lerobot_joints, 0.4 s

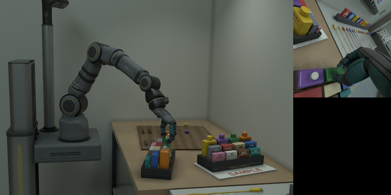R joints 23 23 -29 95 -2 30 18, 391 -398 117, -4 0 -100, 43 -90 -1, 16, tips 13 25 104, 18 53 105, 3 54 105. Torso joints 517. Base. Camera 70 -1605 470, 19 97 -16, 98 -19 2
{"j1.pos": 23.4, "j2.pos": 22.5, "j3.pos": -29.3, "j4.pos": 95.5, "j5.pos": -1.9, "j6.pos": 30.2, "j7.pos": 17.8, "grip.pos": 20, "thumb_x.pos": 12.9, "thumb_y.pos": 25.0, "thumb_z.pos": 104.4, "index_x.pos": 17.5, "index_y.pos": 53.4, "index_z.pos": 105.1, "middle_x.pos": 3.4, "middle_y.pos": 53.8, "middle_z.pos": 105.1, "t1.pos": 516.6, "forward.pos": 0.0, "left.pos": 0.0, "turn_left.pos": 0.0}

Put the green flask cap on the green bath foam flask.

{"j1.pos": 23.5, "j2.pos": 22.8, "j3.pos": -29.2, "j4.pos": 95.7, "j5.pos": -1.8, "j6.pos": 29.8, "j7.pos": 17.8, "grip.pos": 15, "thumb_x.pos": 12.9, "thumb_y.pos": 27.1, "thumb_z.pos": 104.0, "index_x.pos": 17.4, "index_y.pos": 52.2, "index_z.pos": 104.6, "middle_x.pos": 3.5, "middle_y.pos": 52.7, "middle_z.pos": 104.6, "t1.pos": 516.6, "forward.pos": 0.0, "left.pos": 0.1, "turn_left.pos": 0.0}
